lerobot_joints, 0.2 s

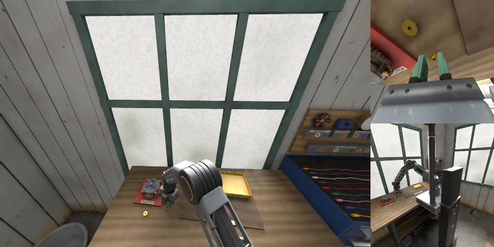R joints -33 47 94 10 43 -128, 454 282 41, -11 7 -99, -45 -89 -1, 25. Torso joints 574. Base. Camera 32 170 771, 89 3 -46, 4 -100 0
{"j1.pos": -32.9, "j2.pos": 47.0, "j3.pos": 93.6, "j4.pos": 9.9, "j5.pos": 43.0, "j6.pos": -127.7, "grip.pos": 26, "t1.pos": 573.8, "forward.pos": 0.0, "left.pos": 0.0, "turn_left.pos": 0.0}

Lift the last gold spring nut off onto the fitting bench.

{"j1.pos": -32.8, "j2.pos": 47.1, "j3.pos": 94.0, "j4.pos": 10.2, "j5.pos": 42.8, "j6.pos": -128.2, "grip.pos": 34, "t1.pos": 573.8, "forward.pos": 0.0, "left.pos": 0.0, "turn_left.pos": 0.0}
